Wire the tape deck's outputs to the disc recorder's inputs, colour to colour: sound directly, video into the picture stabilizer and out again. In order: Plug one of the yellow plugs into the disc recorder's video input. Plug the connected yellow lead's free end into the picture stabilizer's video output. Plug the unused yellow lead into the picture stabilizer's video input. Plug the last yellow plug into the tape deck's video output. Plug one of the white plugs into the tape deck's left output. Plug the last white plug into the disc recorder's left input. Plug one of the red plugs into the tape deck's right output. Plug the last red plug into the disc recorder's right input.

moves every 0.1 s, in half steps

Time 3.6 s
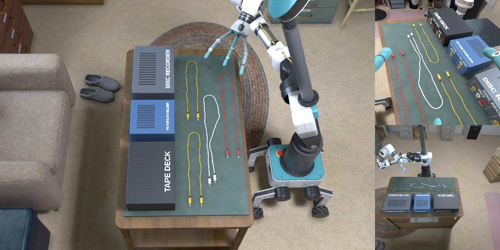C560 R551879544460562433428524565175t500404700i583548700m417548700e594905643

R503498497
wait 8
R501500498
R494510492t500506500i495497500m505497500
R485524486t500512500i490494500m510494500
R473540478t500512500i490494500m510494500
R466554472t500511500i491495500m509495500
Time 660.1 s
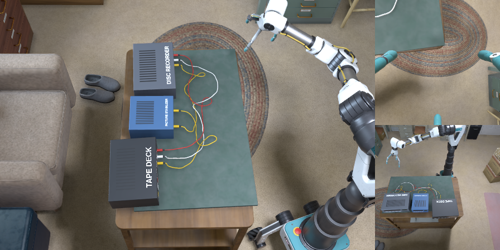C560 R588897599485595528555484582160t500414700i575544700m425543700e675860532

B494481570
B494480574
B493479578
B492478581
B492477583
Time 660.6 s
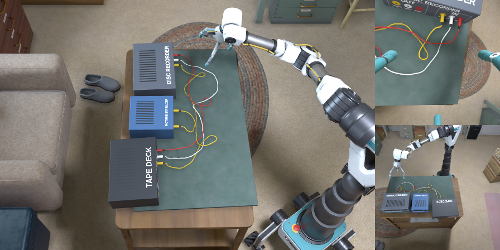C560 R534897576478595523530484594160t500414700i575544700m425543700e638860536

B493477585
B493476586
B493476586
B492477585
B493477583
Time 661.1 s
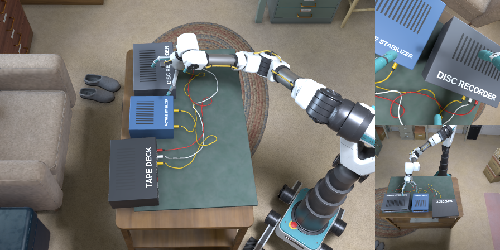C560 R485898534472595515499484599160t500414700i575544700m425543700e596860529

R503496497500500500500 B493478582
B493478580
B493479576
B493480572
B494482568
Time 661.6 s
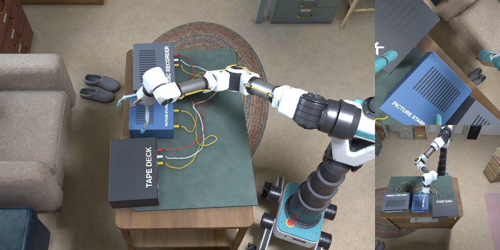C560 R454898485470595506471484594160t500414700i575544700m425543700e562860511

B494483563
B495484558
B495486552
B496488545
B496490539
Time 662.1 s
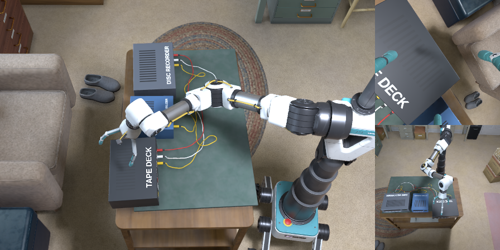C560 R442898447469595500453484587160t500414700i575544700m425543700e541860492

B497492532
B497493524
B498495517
B499497510
hold
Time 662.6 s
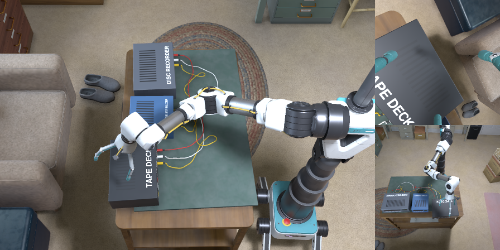C560 R439898433469595498447484583160t500414700i575544700m425543700e534860483

hold
hold
R485506500501500498500
R465516501501500496500
R433532502500500494500
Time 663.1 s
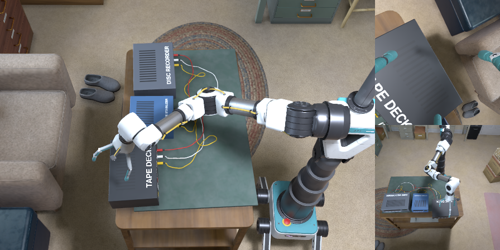C560 R436899433470595498447485583160t500414700i575544700m425543700e533859482

R408544504500500492500
R391552504501500490500
R387556504501500490500e425426395
R401558504501500490500
R426562507
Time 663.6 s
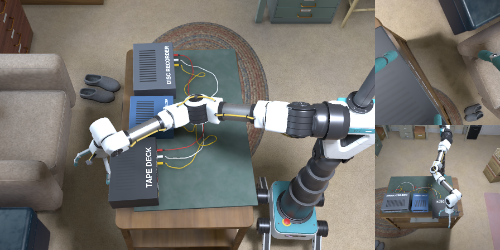C560 R417910434478598498445489583160t500414700i575544700m425543700e521849466

R455558506501502498500
R478556506
R495552505
R505554504
R510552501
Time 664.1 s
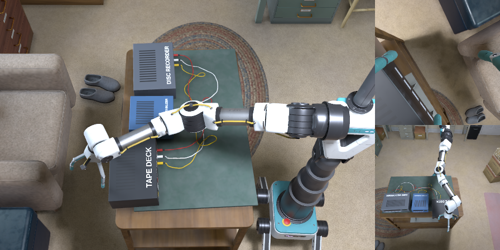C560 R410923435479598499446490584160t500414700i575544700m425543700e517845456

R512548501
R513534499
hold
hold
hold
hold
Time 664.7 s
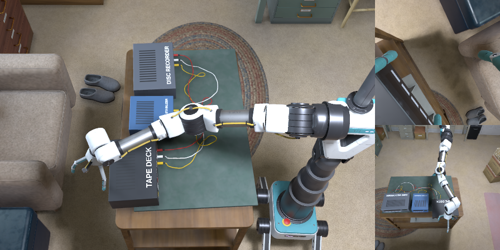C560 R410930435479598499446490584160t500414700i575544700m425543700e517847454

hold
hold
R515496500
R516496500
R516496500
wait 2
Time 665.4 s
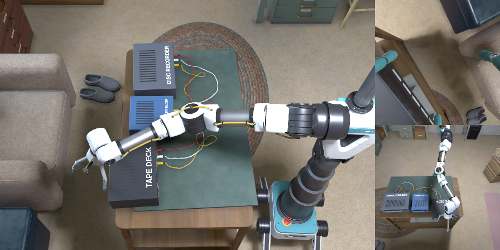C560 R411930435479598499446490584160t500414700i575544700m425543700e518848455

hold
hold
R515496500
R519496499
R523496500e500500506
R525496501
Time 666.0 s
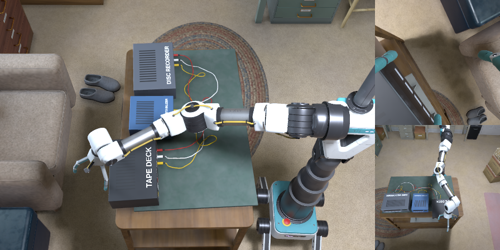C560 R412930435479598499446490584160t500414700i575544700m425543700e518849457

R523496498
R523496500
R523496500501500498500
R525494501502500494500m497497499
R527494501502500494500t500498499m495496499
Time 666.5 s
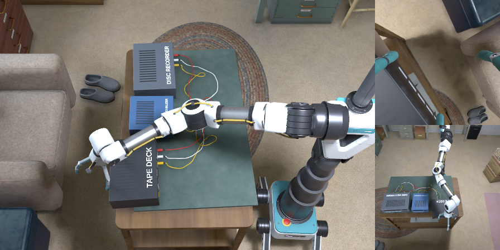C560 R414930434480598499446490584157t500416700i575544700m430546700e519850461

R529492502500500492500t500497499m494495499
R531490502500500492500m492495499
R531488502500500492500t500496499m491495499
R531488502500500494500m489495498
R532488503500502494500t500495499m488494498
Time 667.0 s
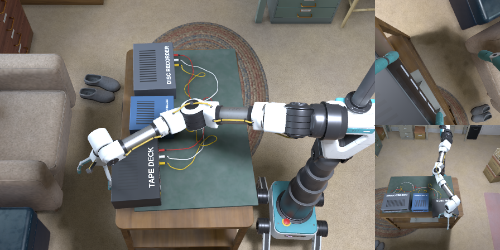C560 R417929434485599499446493584155t500416700i575544700m431544701e519849461

R532488503500502492500t500494498m487495497
R533488501500502492500t500494498m485495497
R533488501500502492500t500494498m484495497
R534488499500502492500t500493498m483495496
R533490501500502492500m482495495
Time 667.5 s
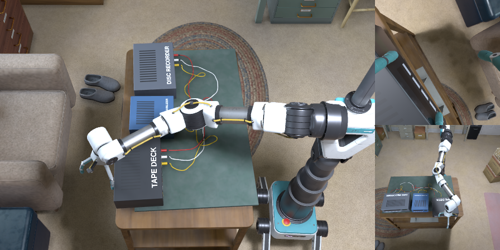C560 R420928434490600499445495584156t500415700i575544700m430544701e519849461

R533490501500502492500t500493498m481495495
R533490501500504492500m481495495
R533490501500504492500m481496495
R533488501500504492500m480496495
R535488499502504492500
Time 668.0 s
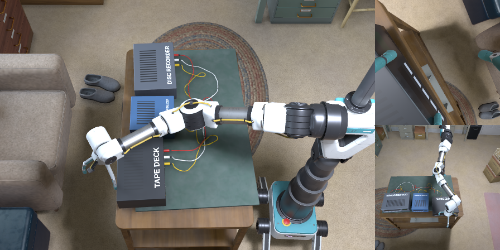C560 R423927434495600499445498584159t500413699i575544700m427543700e519848460

R535490499502504492500m480496495
R535490499500504492500m480496494
R535490501500504492500
R535492499t500496499
R535494499502504494500m481497494
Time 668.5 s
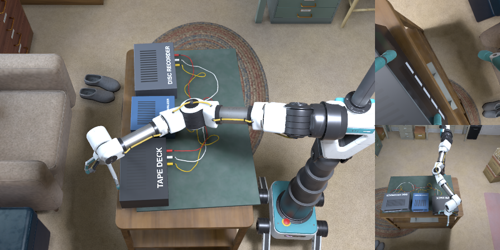C560 R426927434498600499445500584160t500412699i575544700m426543700e519848461

R535494499m480497494
R535494499
R535494499t500497499
R535494501
R533494501
